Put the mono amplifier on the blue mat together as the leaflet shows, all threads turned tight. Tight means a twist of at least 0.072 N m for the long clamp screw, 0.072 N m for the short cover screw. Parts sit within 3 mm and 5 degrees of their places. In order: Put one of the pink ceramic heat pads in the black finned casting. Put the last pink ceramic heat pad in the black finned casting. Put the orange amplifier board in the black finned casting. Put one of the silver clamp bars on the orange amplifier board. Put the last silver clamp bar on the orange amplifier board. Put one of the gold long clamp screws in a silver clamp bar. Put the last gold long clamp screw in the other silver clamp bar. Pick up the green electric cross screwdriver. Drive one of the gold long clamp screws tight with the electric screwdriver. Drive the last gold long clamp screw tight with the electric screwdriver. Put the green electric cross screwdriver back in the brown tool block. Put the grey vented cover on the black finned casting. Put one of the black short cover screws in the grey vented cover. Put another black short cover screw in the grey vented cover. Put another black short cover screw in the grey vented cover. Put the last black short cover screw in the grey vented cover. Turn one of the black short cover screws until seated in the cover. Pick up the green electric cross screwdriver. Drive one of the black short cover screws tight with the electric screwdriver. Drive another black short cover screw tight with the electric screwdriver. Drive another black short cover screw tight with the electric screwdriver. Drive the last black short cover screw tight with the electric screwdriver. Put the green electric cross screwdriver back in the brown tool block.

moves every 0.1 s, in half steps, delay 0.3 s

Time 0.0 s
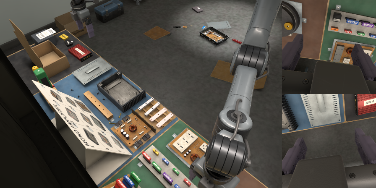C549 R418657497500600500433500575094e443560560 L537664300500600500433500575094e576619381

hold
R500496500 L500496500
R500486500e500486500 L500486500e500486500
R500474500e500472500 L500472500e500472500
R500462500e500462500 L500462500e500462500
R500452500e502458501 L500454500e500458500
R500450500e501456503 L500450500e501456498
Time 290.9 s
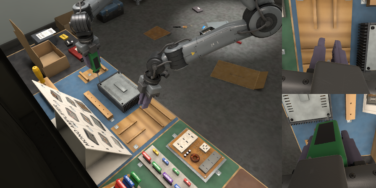C549 R432672451501600498430500429046e469612530 L490688397470594483449500586017e587595404

R503498499501492498500
R503496499501490498500
R502492501501492498500
R502486501
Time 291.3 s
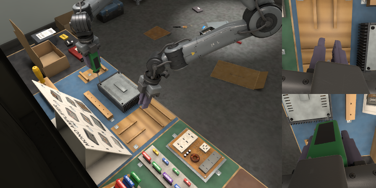C549 R432672451501600498431500428046e469613530 L490688397470594482449500586017e587595404

R501482498
R498480499
R499486502
hold
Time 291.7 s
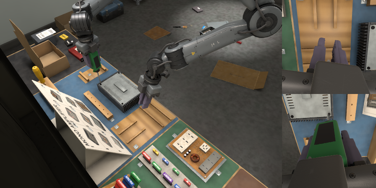C549 R432671451502600499435501424046e471612528 L490688397471594483449500586017e587595404

hold
hold
hold
hold
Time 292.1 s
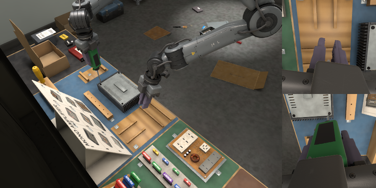C549 R432668451502600499435501424046e473612527 L490688397471594483449500586017e587595404

R487498495
R471496490500502500500
R448494482500504500500
R428494478500506500500
R408490471499506502500
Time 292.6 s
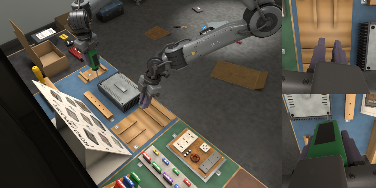C549 R430668450502600499435500424046e472612527 L490688397471594483449500586017e587595404

R399490471499506502500
R396488469499508502500
R396488469500508500500
R396490469500508500500
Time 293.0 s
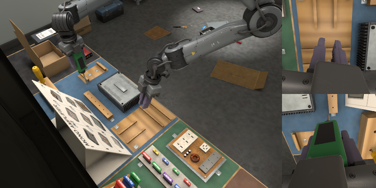C549 R413667445502600499432500427046e466613516 L490688397470594482449500586017e587595404

R398490470499506502500
R406490472499506502500
R417490476499506502500
R441492483499504502500
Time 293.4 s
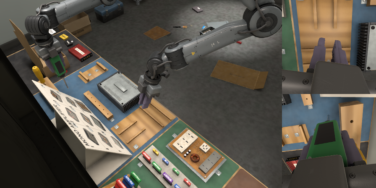C549 R390665438502600499427500431046e451611504 L490688397470594482449500586017e587595404

R465494489
R484498496500502500500
hold
hold
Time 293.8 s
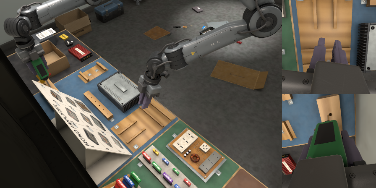C549 R374663433501600498425500434046e436607497 L490688397470594482449500586017e587595404

hold
R502510501
R502524501
R502538501
R500548500
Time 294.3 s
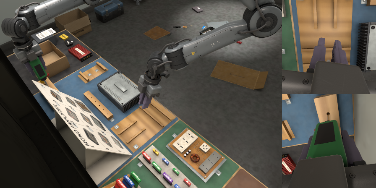C549 R373664433501600498424500434046e434606496 L490688397471594482449500586017e587595404

R500552500
R500552500
R500544500
R499532502
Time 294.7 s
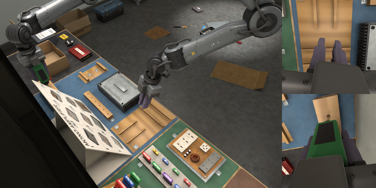C549 R374672433501600498424500435046e431606499 L490688397470594483449500586017e587595404

R500516500
hold
hold
R500500500500500500518
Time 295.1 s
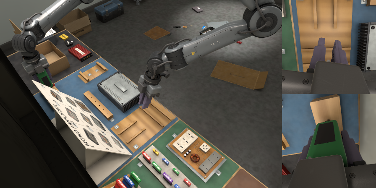C549 R373682433501600498424499435046e428605500 L490688397470594482449500586017e587595404

hold
hold
hold
hold
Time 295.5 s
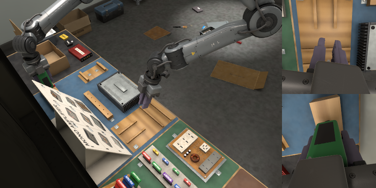C549 R374683433501600498424500434046e427605500 L490688397470594482449500586017e587595404

hold
hold
hold
hold
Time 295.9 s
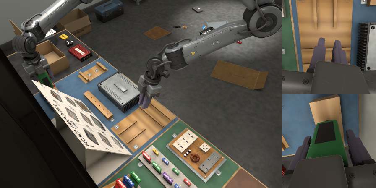C549 R373683433501600498424500435064e427605500 L490688397470594482449500586017e587595404

hold
R500488500
R500472500
R501448498
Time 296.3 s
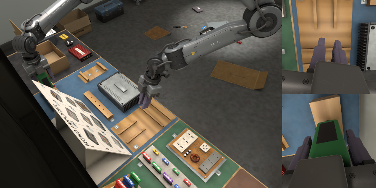C549 R373683433501600498424500435064e427605500 L490688397470594482449500586017e587595404

R501426498
R503410502
R509406508
R531422527
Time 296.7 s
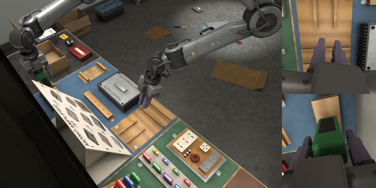C549 R374674433501600498424499434064e430605499 L490688397470594483449500586017e587595404

R553448548
R565480560
R561502555
R544508541
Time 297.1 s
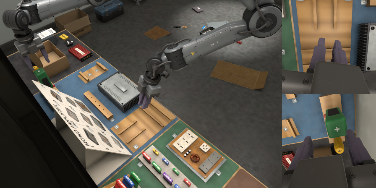C549 R378655437501600498424499435064e440607496 L490688397470594482449500586017e587595404

R526504524
R513502510
R505502503
hold
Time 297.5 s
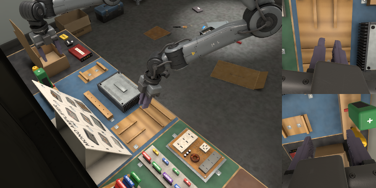C549 R389655447501600498424499435064e456611501 L490688397471594483449500586017e587595404

hold
hold
hold
hold
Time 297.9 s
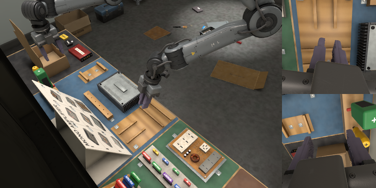C549 R390655448501600498424500435064e458611502 L490688397470594483449500586017e587595404

hold
hold
hold
hold
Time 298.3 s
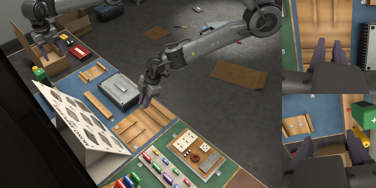C549 R390655448501600498424500435064e458611501 L490688397470594483449500586017e587595404

hold
hold
hold
hold
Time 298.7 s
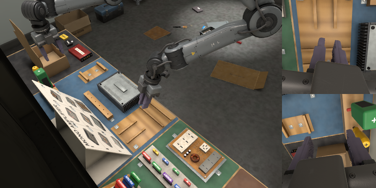C549 R390655448501600498424500435064e458611501 L490688397470594482449500586017e587595404

done
